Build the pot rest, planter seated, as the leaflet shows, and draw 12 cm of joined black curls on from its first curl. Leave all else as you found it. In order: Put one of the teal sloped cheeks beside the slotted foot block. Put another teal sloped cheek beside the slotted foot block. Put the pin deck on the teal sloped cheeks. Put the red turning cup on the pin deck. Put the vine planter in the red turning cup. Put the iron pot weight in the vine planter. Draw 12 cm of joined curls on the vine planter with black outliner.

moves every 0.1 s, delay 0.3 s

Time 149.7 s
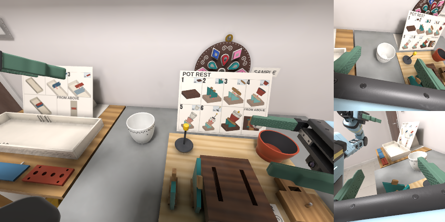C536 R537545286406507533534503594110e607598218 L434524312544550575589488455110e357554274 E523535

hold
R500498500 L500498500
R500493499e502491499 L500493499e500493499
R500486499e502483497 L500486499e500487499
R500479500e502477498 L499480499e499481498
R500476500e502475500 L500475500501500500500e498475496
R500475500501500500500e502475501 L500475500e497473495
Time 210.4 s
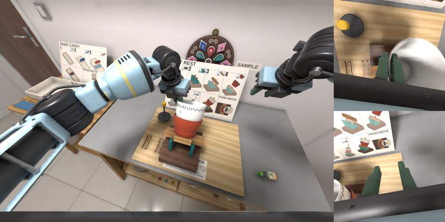C547 R579573335514585551596500473035e629541259 L508599346527596508587479454007e432561299 E500547

L500502498
L499504497
L499504497
L499504496
L499506495
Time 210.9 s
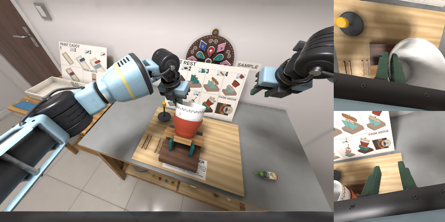C547 R579573335514585551596500473035e629541259 L508601345527596508587479455007e431561299 E500547

L501500500
hold
hold
hold
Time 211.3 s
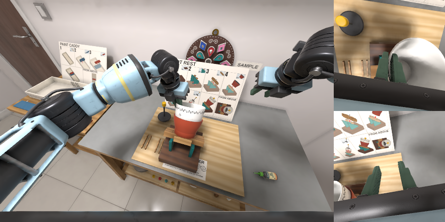C548 R579574335514585551596500473035e629541259 L508601345528596508587479455007e430562298 E500547

hold
hold
L500500500500500500527
hold
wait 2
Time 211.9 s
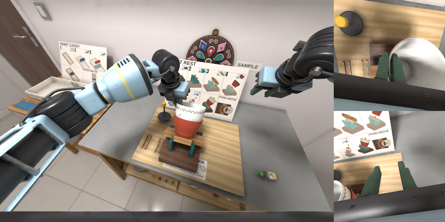C547 R579573335514585551596500473035e629541259 L508601345527596508587479455007e431562298 E500547

L500500500
hold
hold
hold
R487499503501500500514 L496488499
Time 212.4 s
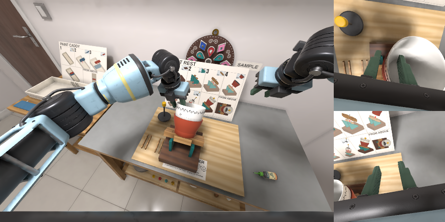C547 R579573335514585551596500473035e629541259 L508601345527596508587479455034e431562299 E500547

R472498506 L492475498
R459498508501501499500 L489465498
R453498509502502499500 L486465497
R450497510503501499500e466493536 L476473496502501500500
R450497510502501499500e463491534 L465485495505502500500
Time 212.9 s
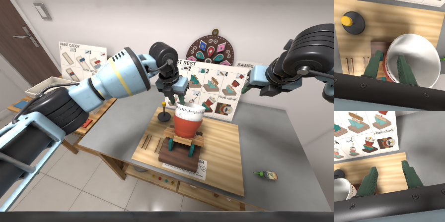C547 R571573337514584552596500473049e626540264 L506594345527596508587479455034e429559299 E500547

R449497510502501499500e460492532 L455500494507502500500
R449497510503501500500e458494529 L450512494508502500500
R450497510503501500500 L449516494508502499500
R450497510502501499500 L450516494508502499500
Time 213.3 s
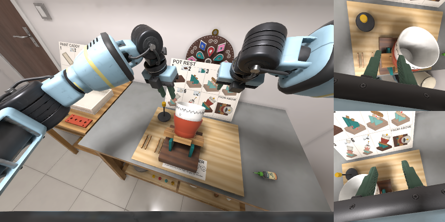C547 R549572341517583554596500471049e611537280 L494584343528595513586482452034e419555299 E500547

R450497510502501499500 L450516494508502500500
R450498510502501500500 L450516495508502500500
R451501509503501500500 L450516494508502500500
R451507509503501499500e451499510 L450516494508502500500
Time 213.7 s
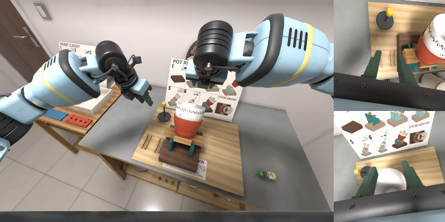C547 R526571346519581556595499469049e592535292 L471591340529593524584488448034e395561290 E500547

R455517509 L450516494508502499500
R460526508502500500500 L452515495508502499500
R467536506502500500500 L460513495507501500500
R474541505502500500500 L471509497505501500500
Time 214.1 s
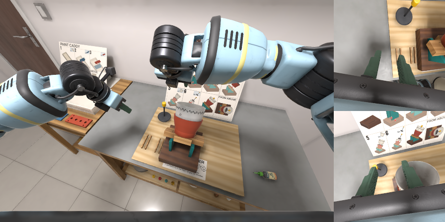C547 R504573350521579558595500467049e570535298 L449598338530589535583495444034e375565275 E500547

R479544505 L485505498503501500500
R483542506501500500500
R489535508 L500500501
R495527510
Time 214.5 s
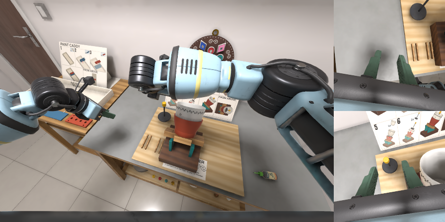C547 R490592353521577560594500467049e552545299 L433603336531585543581500442034e362565258 E500547

R501521511 L500500500
R504516510
R503509507
hold
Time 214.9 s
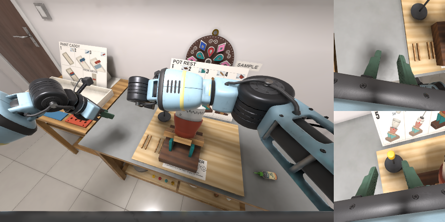C547 R487604357522577560594500466049e547551299 L432603336531585543581500442034e362565258 E500547

hold
hold
R505506505
R508514510501500501500
R509519514
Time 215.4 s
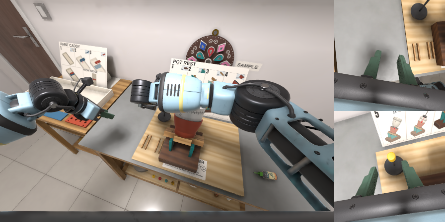C547 R487607359522577560594500467049e547554299 L432603336531585543581500442034e362565258 E500547

R507520515
R505518513
R503513511
R503510509
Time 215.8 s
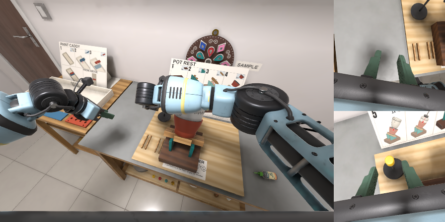C547 R490612363521577561594501466049e548557298 L432603336531585543581500442034e362565258 E500547

R503509507
R501506504
hold
hold
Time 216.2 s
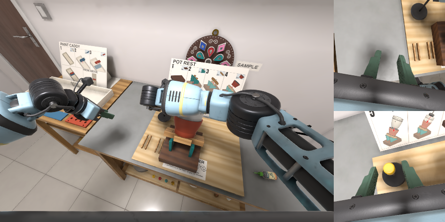C547 R492619368521577561594501466049e546561298 L432603336531585543581500442034e362565258 E500547

R500500500500500500460
R500500500500500500460
R500500500500500500460
hold
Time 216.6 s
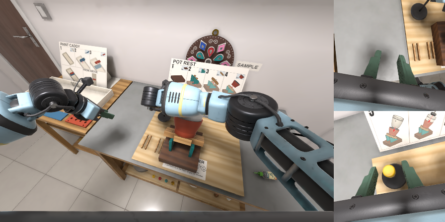C547 R493620369521576561594501466049e546561297 L433603336531585543581500442034e362565258 E500547

hold
hold
hold
hold
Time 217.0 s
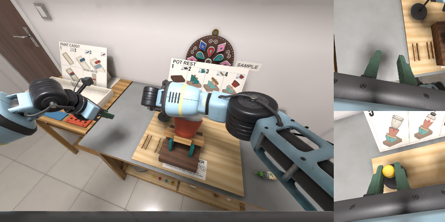C547 R493620369521576561594501466021e546561297 L432603336531585543581500442034e362565258 E500547

R498488500
R496476501
R495463503500498501500
R497458503500494502500
R502458507499489503500
R507462512498484504500
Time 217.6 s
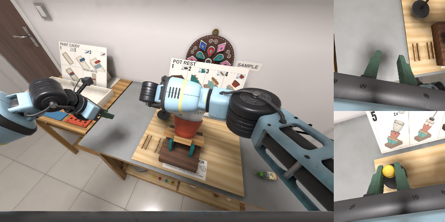C548 R492614370521577560594501467021e545559298 L433603336531585543581500442034e362565258 E500547

R509465514498481505500e533481502
R509465513498480505500
R509465512498480504500
R509465511498481505500
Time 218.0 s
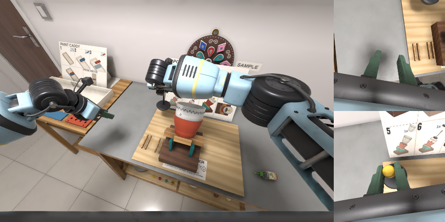C548 R493597374504579561599506486021e554550299 L432603336531585543581500442034e362565258 E500547

R510467510498481505500
R511470507498480505500
R512474503498480505500
R514477499498480505500
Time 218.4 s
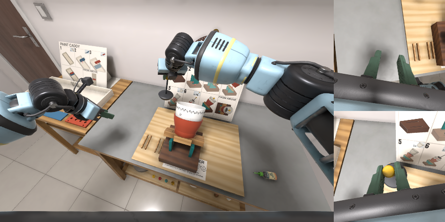C548 R497582379480581555598514516021e566544299 L433603336531585543581500442034e362565258 E500547

R515480495498480505500
R516483492498480505500
R517486489498481505500
R518488487498481505500
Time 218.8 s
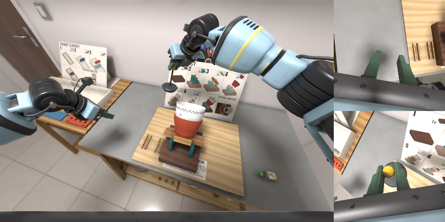C548 R502572380458580543587522544021e573543298 L432603336531585543581500442034e362565258 E500547

R519490484498480505500
R520491482497480506500
R520492481497480506500
R521492481497481505500
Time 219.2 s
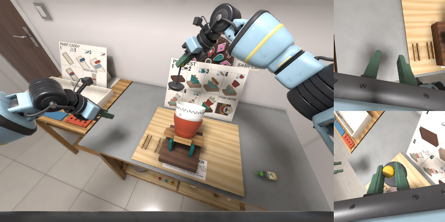C548 R511566374440577523565530570021e580545296 L432603336531585543581500442034e362565258 E500547

R520494480495482506500
R517496480492484507500
R510499484488489507500
R503501487486494506500
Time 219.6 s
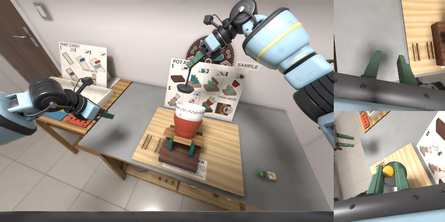C547 R520563365431572500539538584021e583546296 L432603336531585543581500442034e362565258 E500547

R499502490485498505500
R498502493486500504500
R499501496492500503500
hold
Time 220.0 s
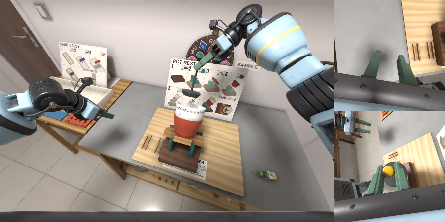C548 R523563360426564480526554580021e579546297 L432603336531585543581500442034e362565258 E500547

hold
R500498499498500500500
R500498499
R500498499498500501500
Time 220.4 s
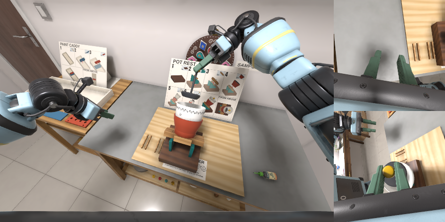C548 R523564359424560475524562575021e575546298 L432603336531585543581500442034e362565258 E500547

hold
hold
hold
hold
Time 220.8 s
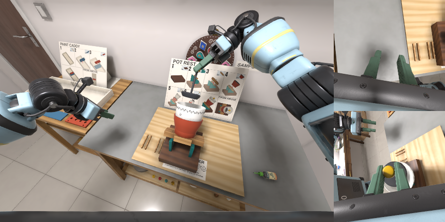C548 R523564359424560474524563574021e574546298 L433603336531585543581500442034e362565258 E500547

hold
R500498498
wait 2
R500498499498500501500
hold
R499502496500499499500
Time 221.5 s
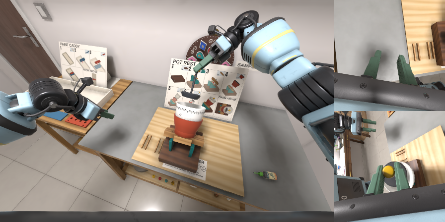C548 R523564359424560474524563574021e575546298 L432603336531585543581500442034e362565258 E500547

R499509490502498497500
R499515485501498496500
R498517483500498497500
R497518484
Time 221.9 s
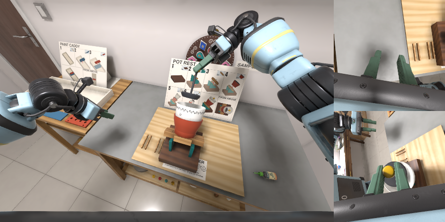C548 R523565358425560474524562575021e575547298 L433603336531585543581500442034e362565258 E500547

R496518485499499500500
R496518485
R496518485
R497518485
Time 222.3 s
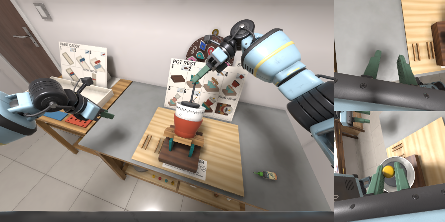C547 R521574351429565474526559577021e586556294 L432603336531585543581500442034e362565258 E500547

R496518486
R496517486
R497516487
R498511491
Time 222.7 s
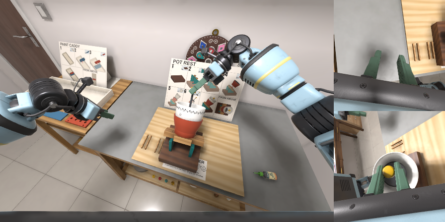C547 R519582345429565474526558577021e591561291 L432603336531585543581500442034e362565258 E500547

hold
R500498499
hold
hold
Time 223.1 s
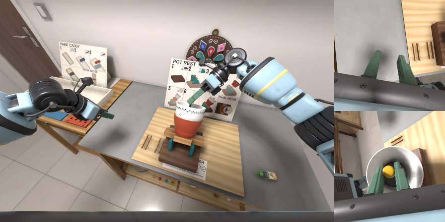C547 R518590341429565474526558577021e594566289 L432603336531585543581500442034e362565258 E500547

R500499499499500501500
R500501498
R500503496
R499503496
R499503496
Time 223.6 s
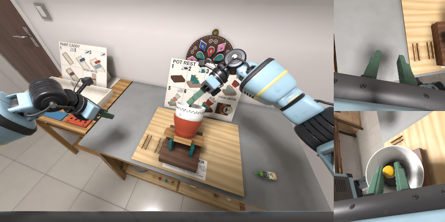C547 R518590340429565474525558577021e594567289 L432603336531585543581500442034e362565258 E500547

R500498500
hold
hold
hold
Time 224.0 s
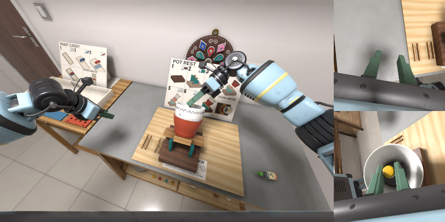C548 R518591340429565474525559577021e595568288 L432603336531585543581500442034e362565258 E500547

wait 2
R499499498500500500529
hold
R500500499
hold
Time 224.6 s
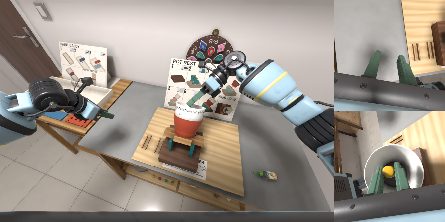C548 R518591340429565474525558577021e595567288 L433603336531585543581500442034e362565258 E500547

hold
hold
hold
hold
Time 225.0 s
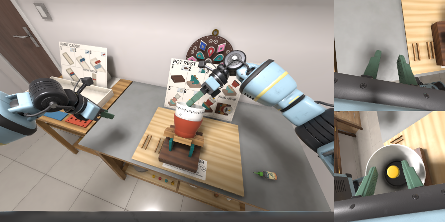C547 R518591340429566474525558577050e595567288 L433603336531585543581500442034e362565258 E500547

hold
hold
R500500501
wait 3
R509492503
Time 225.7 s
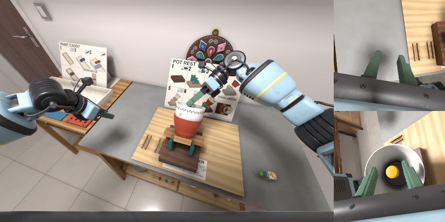C547 R518591340429565474525558577050e595567288 L432603336531585543581500442034e362565258 E500547

R518484507
R526479508
R531480506501500500496
R536491497503499501500
R540505486505499501500
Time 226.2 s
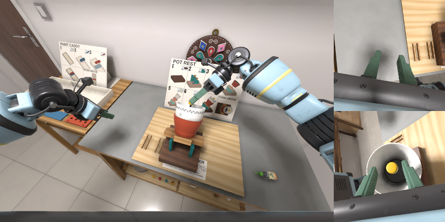C547 R521587341429566474525558577050e596565288 L433603336531585543581500442034e362565258 E500547

R541515478507499501500
R540519475508499501500
R539521474508499501500
R540521474507498501500
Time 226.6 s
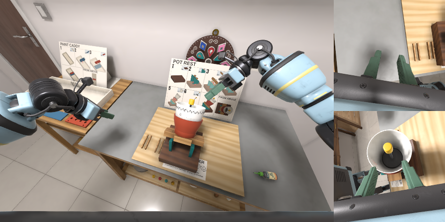C547 R537584340429566477525555580050e605564283 L433603336531585543581500442034e362565258 E500547

R540521474507498501500
R539521475508499502500
R539521475508499502500
R540521474507498501500
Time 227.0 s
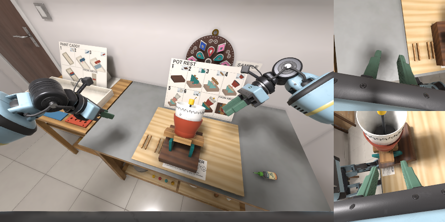C547 R555593329428568484523544587046e621568266 L432603336531585543581500442034e362565258 E500547

R540521474507498501500
R539521475508499501500
R539521475508499501500
R540521474508499501500
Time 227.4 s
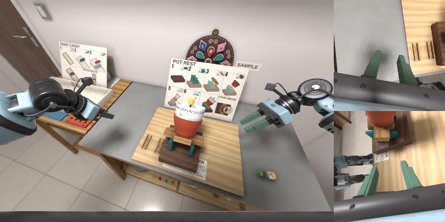C547 R572602317427568491520533592046e633567248 L432603336531585543581500442034e362565258 E500547

R540521474508499501500
R539521474507499501500
R540521474507499501500
R539520474508498501500
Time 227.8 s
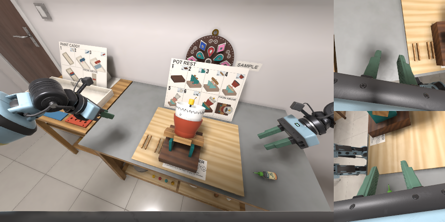C547 R590611306426568499519522596046e639559232 L432603336531585543581500442034e362565258 E500547

R539520475508498501500
R537521476508499501500
R525522480506499501500
R511522486504499500500
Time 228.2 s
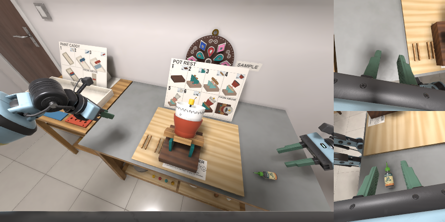C547 R607620295425566506517510598046e641550223 L432603336531585543581500442034e362565258 E500547

R496519495
R489514500501500500500
R491507501
R497502500
